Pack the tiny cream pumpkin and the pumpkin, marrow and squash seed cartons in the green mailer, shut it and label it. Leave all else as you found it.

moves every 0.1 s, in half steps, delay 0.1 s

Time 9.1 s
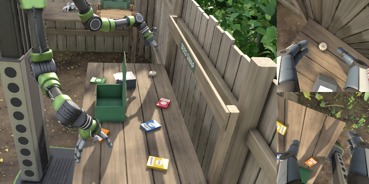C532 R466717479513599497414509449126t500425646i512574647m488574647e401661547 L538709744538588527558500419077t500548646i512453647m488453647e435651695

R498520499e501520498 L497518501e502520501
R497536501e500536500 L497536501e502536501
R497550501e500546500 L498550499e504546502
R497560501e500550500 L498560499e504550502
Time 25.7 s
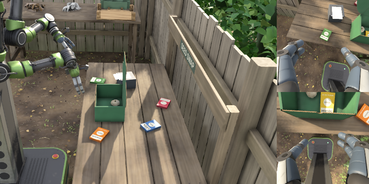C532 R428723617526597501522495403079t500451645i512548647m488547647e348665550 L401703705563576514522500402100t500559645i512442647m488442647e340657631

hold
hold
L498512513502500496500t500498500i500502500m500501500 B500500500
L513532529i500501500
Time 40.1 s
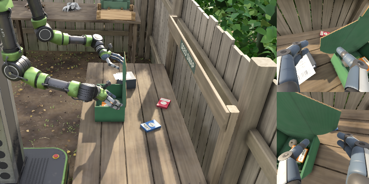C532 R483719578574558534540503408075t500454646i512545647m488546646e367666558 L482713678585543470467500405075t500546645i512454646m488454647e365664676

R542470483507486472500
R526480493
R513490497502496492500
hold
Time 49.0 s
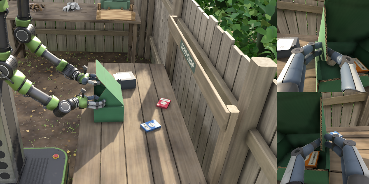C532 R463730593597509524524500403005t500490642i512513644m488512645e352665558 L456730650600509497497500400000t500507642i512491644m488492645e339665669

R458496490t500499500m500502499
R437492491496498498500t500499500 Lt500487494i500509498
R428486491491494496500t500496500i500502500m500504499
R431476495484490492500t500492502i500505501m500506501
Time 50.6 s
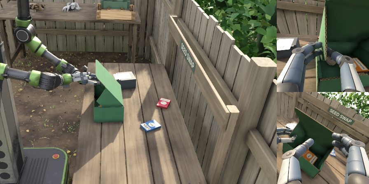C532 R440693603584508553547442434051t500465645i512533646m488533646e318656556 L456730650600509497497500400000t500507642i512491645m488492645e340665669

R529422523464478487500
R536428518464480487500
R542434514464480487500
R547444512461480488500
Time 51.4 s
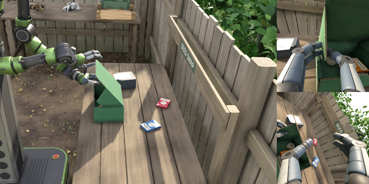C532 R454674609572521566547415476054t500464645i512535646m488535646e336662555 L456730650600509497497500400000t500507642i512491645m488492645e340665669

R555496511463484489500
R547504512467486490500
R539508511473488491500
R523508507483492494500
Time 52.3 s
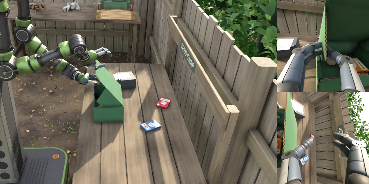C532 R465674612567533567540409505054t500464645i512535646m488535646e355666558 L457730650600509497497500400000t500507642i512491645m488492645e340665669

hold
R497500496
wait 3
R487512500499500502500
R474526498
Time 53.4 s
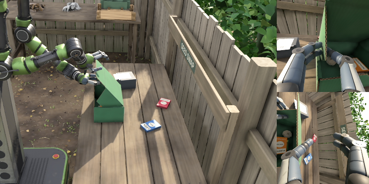C532 R459681611566535566543410506053t500465645i512535646m488535646e347665556 L456730650600509497497500400000t500507642i512491645m488492645e340665669

R475556497497500514500t500498500 L501500498
R486560497498500521500 Lt500486493i500510497m500514494
R496562500497500528500t500496500
R506562501497500534500t500496501
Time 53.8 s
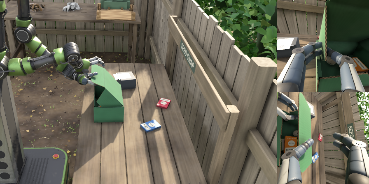C532 R455689610563542566550414507052t500466645i512535646m488535646e346664556 L457730650600509497497500400000t500507642i512492645m488492645e340665669

R514560503497500538500
R521558503495500542500
R525556503494500544500t500495501
R530554503495500542500t500498501
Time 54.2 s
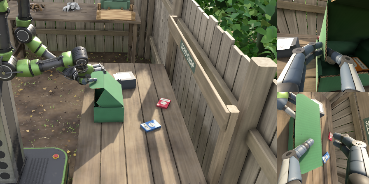C532 R456700611552556565568427509051t500467645i512535646m488535646e356666558 L457731650600509497497500400000t500507643i512492645m488492645e340665669

R530548503496500536500t500502500i500497500m500497500
R527542504495500529500t500507499i500494500m500494500
R523534503497500521500t500513497i500490498m500489498
R519526503497500514500t500514497i500488498m500487498 Lt500484492m500515493
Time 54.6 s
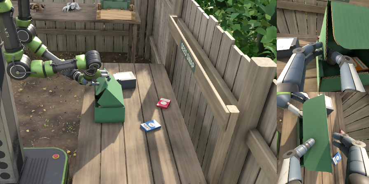C532 R461709611538568563583445511046t500470645i512533646m488533647e370665561 L457730650600509497497500400000t500507643i512492645m488492645e340665669

Rt500494502i500501501m500501501
R505508498t500490502i500504502m500502501
Rt500488503i500505502m500503501
Rt500492501
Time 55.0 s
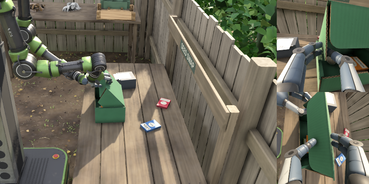C532 R463712612533571562586450511042t500471645i512529646m488531647e375665562 L457730650600509497497500400000t500507643i512492645m488492645e340665669

Ri500501500
hold
Rt500500499i500498499m500499499
Rt500507499i500494499m500495499 Lt500488494i500507497m500511495
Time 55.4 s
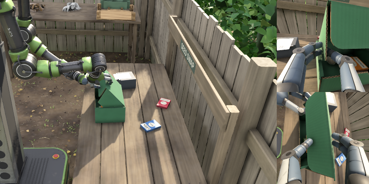C532 R463712611533571562586450511051t500463646i512531647m488532647e375665562 L457730650600509497497500400000t500507643i512492645m488492645e340665669

Rt500508499 Lt500496498i500503499m500504498
Lt500501500i500499500m500499500
Rm500495499 Lt500502500i500498500m500498500
Rt500506499i500496499m500494499 Lt500503500i500497500m500497500
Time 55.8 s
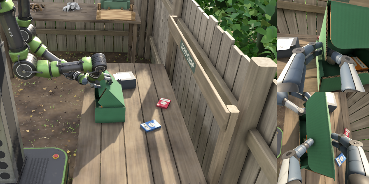C532 R463712611533571562586450511046t500467645i512528646m488531647e375665562 L457730650600509497497500400001t500509643i512491645m488491646e340665669

Rm500495499 Lt500504500i500496500m500496500
Lt500506501i500494501m500494501
Rt500504500 Lt500506502
Rt500502500i500498500m500497500 Li500496501m500496501
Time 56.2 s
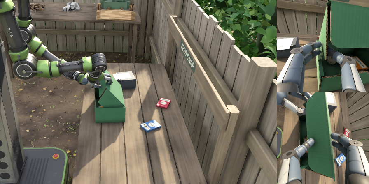C532 R463712611533571562586450511044t500468645i512528646m488530646e375665562 L457730650599509497497500400011t500514644i512486646m488486646e340665669

Lt500503501
Rt500501500i500499500m500498500 Li500498500m500498500
hold
Rt500501500 Lt500501500i500499500
Rt500501500i500499500m500499500
Rt500499500 L495498502
L476498499
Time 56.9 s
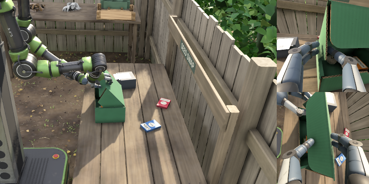C532 R463712611533571562586450511044t500468645i512528647m488530647e375665562 L457730650600509497497500400018t500518645i512483646m488483647e340665669

L453496495503500499500
L434492494509502500500
Rt500501500 L426488497517502502500i500499500
R496506500502500492500 L431486504527502504500
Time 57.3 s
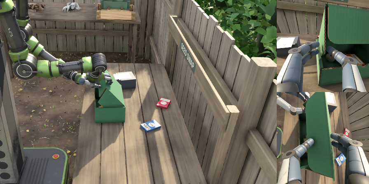C532 R463712611533571562586450511045t500467645i512528647m488530647e375665562 L449730649599510497496503400018t500519645i512483646m488483647e330663669

R494512499503500486500i500499500 L445486511535502506500
R490518497503500477500t500501500i500499500m500499500 L463488520541502507500
R488522496503500472500 L475492528546502507500t500501500m500499500
R487524496503500470500 L489496537545502509500
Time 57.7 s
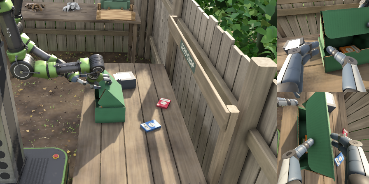C532 R462714611539567563581443511045t500467645i512528647m488530647e369665561 L440728651599514498494523403019t500519645i512482646m488483647e319660668

R487524496503498472500 L499502542545500509500
R487524496503500475500 L512508548545498509500
R487524496503500477500i500499500 L517514551547496510500t500501500i500499500m500499500
R488522496503500479500 L524514554546496511500
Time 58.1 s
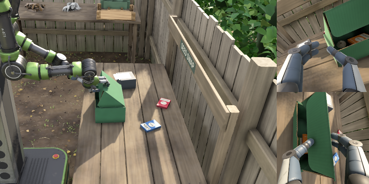C532 R460717611547560564573432510045t500467645i512528647m488530647e363666559 L439728658598519501492546411020t500519645i512482646m488482647e317659665

R487520498502500483500 L527514554544498511500
L528514552544498511500
R496508498499500493500 L531516551544498511500i500499500m500499500
R500502500i500498499 L531514551546498511500
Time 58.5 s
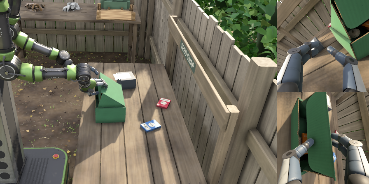C532 R458720610553554565566425509045t500467645i512529647m488530647e357666558 L444731667597523508490567427022t500520645i512481646m488481647e320660664

Ri500497499 L531514549546498511500t500501500
L532514547546498511500
L532514547544500511500i500499500
L532512547544500511500
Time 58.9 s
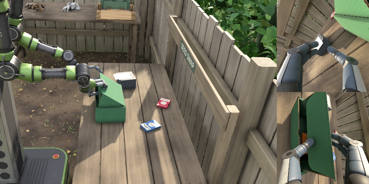C532 R458721610554554565564424509045t500467645i512528647m488530647e356666558 L450734677595527517485585450023t500521645i512480646m488480647e326663665

L531512549546500511500t500501500m500499500
Ri500497499 L530512548546500511500
Ri500496499 L528510547544500511500
L523508543538498508500
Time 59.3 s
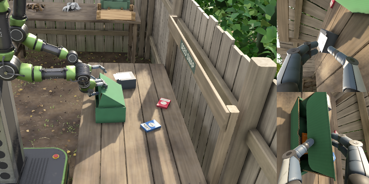C532 R458721610554554565564424510045t500467645i512528647m488530647e356666558 L456736686593527523479594475025t500522645i512480646m488479647e333664667

Rm500498499 L519504534532498507500
L510504521
L505500509510500503500
Ri500496500
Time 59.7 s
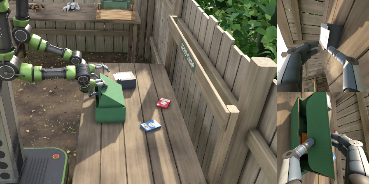C532 R459721610554554565564424510045t500467645i512528646m488530646e356666558 L459737692592526528475597491025t500522645i512480646m488479647e337665667

Rm500499500
hold
R498502499t500503500i500499499 L500500500t500499500m500501500
R495508497t500504500 L509512500
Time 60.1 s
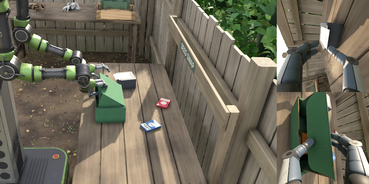C532 R459721610554554565564424510045t500467645i512528647m488530647e356666558 L459738692592526529475596492025t500522645i512480646m488479647e337665667

R489518495501498498500t500502500i500496499m500498500 L520524501t500499500
R486526493502498496500t500504499i500493499m500495499 L532532503t500496499i500503499m500503499
R485528495t500504499i500494499m500495499 L540534504t500497500i500503500m500503500
R485524495499500502500t500502500i500499500m500499500 L541528507500502500500t500496499i500503499m500503499
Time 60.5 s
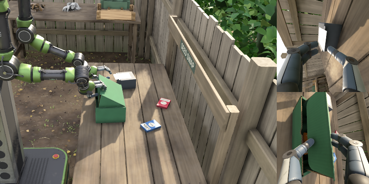C532 R457724610554553566564423510043t500468645i512527646m488530647e355666558 L463742692592526529475597492021t500520645i512481646m488481646e342665668

R487518496497500510500t500499500i500502500m500501500 L540518509t500491497i500507498m500507498
R485512495497500523500t500497500i500504500m500503500 L536510509t500499500i500501500m500501500
R485510495495500533500t500499500i500501500m500499500 L531504509t500495498i500503499m500504499
R482514496495500538500t500499500i500502500m500499500 L520502505t500501502i500500501m500500501
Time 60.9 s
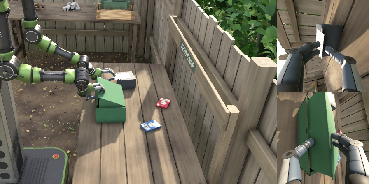C532 R454727609548559565571431511049t500466645i512530647m488535647e357666558 L471745694593526528475597493012t500514644i512485645m488485646e353666669

R481520497495500538500t500495500i500506500m500502500 L510500503t500499502i500502501m500503501
R481528497495500533500t500496500i500507500m500502499 Lt500499502
R483532498496500527500m500502499 Lt500497501i500503501m500504501
R486536497497500521500 Lt500495500i500504500m500505500
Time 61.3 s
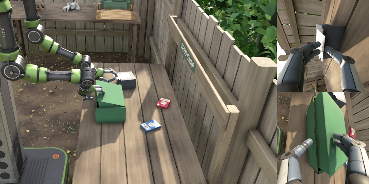C532 R451731609536569563583445513057t500463645i512535647m488538647e362666559 L473746694592526528475597492009t500513646i512486646m488488647e354666670

R490536497497500514500i500501500m500498500 Lt500495500i500504500m500505500
R492532498500500509500m500496500 Lt500494500i500505500m500506500
R494526499500500504500 L497496501i500504500m500505500
Rm500494500 L497484501i500505500m500500499
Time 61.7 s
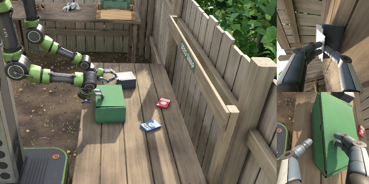C532 R450737608530572562587452513059t500463645i512537647m488541647e366666560 L473746694592526528475597492000t500508646i512491647m488491648e354666670

R498504499499500502500i500499500m500495500 L497468501t500495498i500503499m500505498
R503482499498506504500t500503500i500498500m500498500 L497448501497500505500t500487493i500508496m500511495
R508464497498512508500t500507499i500495499m500495499 L494432499496500513500t500480488i500514492m500517492
R515452496498522513500t500514498i500489499m500490499 L492418498495500520500t500479488i500515492m500517492
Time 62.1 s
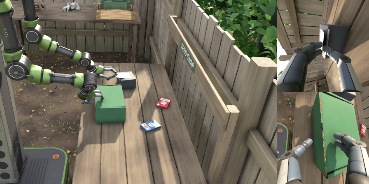C532 R450737608530573561588454512056t500464645i512536647m488539647e367666560 L472740694592528528473596492000t500506645i512492646m488493647e352666669

R523452494496530516500t500515497i500488498m500488499 L494410495495502520500
R529462492496536518500t500499501i500499501m500496501 L499414484496510518500t500481489
R531470491496538518500t500500501i500499500m500498500 L504420469496518513500i500515493
R534476490496538518500t500495502i500502501m500499501 L507436454496530507500
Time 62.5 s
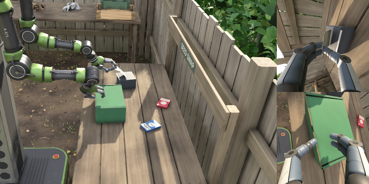C532 R455729607534578553593464494039t500473645i512528646m488530646e369665561 L472724692589541522461591490000t500505645i512493646m488494646e346666668

R537478489496538518500t500501501i500498500m500496500 L508450444499540502500
R538484486496540518500t500502500m500498500 L508462439500544500500
R538488486496540518500t500508498i500494499m500495499 L508468439500546500500
R541490485494540517500t500501500i500499500m500499500 L509476442500546500500
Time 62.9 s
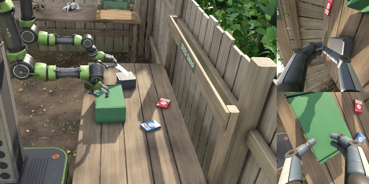C532 R461727605536583543593473475036t500474645i512526646m488527646e372665561 L473717683591542503458591498000t500505645i512493646m488494646e345666668

R543490486494540517500t500505499i500496499m500495499 L508482444500548500500
R544490484495540515500t500501501i500499501m500498501 L505488445501548498500
R539488484495538515500t500503501i500497501m500496501 L504490446501546498500
R532488485496534513500i500497501m500497501 L502492447500546500500
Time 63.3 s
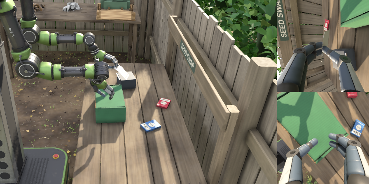C532 R470725601536588530585482451028t500478645i512523646m488523647e380664562 L475714671587542474460591512000t500505645i512493646m488494646e348666669

R523490489496526512500t500501500i500499500m500498500 L500494446500546500500
R514492494498516508500t500507497i500494498m500494498 L498496445500546500500
Rt500501500i500498500m500497500 L496496445500546500500
Rt500503499i500497499m500497499 L494498444500546500500
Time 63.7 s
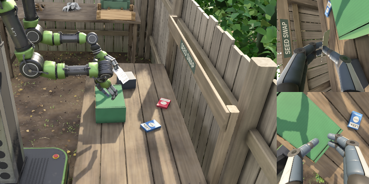C532 R473724600534591524580486442020t500482644i512519646m488519646e383663563 L475713662578542454464591522000t500505645i512493646m488494646e352666669

Rt500505499i500496499m500495499 L493496443500546500500
Rt500498501i500500501m500501501 L489498441500546500500
Rm500502501 L489498441500546500500
L489500441499546502500
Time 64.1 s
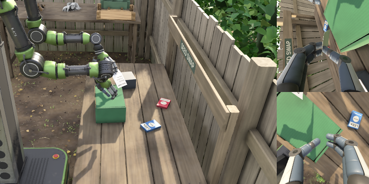C532 R473724600534591524580486442019t500482645i512518646m488518647e383663563 L473713650560542432472591532000t500505645i512493646m488494646e359665670

Ri500501500m500501500 L489498441500548500500
L487500440500548500500
L486500442500546500500
L485500441500546500500
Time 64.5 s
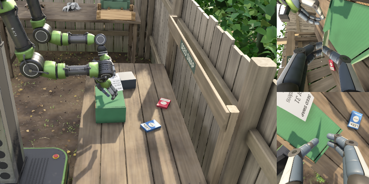C532 R473724600534591524580486442021t500480645i512519647m488519647e383663563 L471713641541542419481591538000t500505645i512493646m488494646e365665671

L485498444500544500500
L486498451500540500500
L488500461500532500500
L492500476500520500500
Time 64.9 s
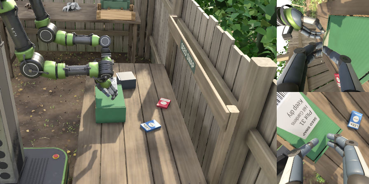C532 R473724600534591524580486442021t500480645i512519647m488519647e383663563 L468713630517542411492591541000t500505645i512493646m488494646e374663670

L495498488500510500500
hold
hold
hold
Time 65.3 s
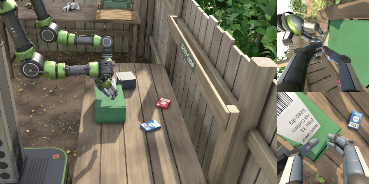C532 R473724600534591524580486442021t500480645i512519647m488519647e383663563 L468713629513542410494591542000t500505645i512493646m488494646e375662670

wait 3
L499498502
hold
hold
L497500501t500482490i500516492
hold
hold
L500514500
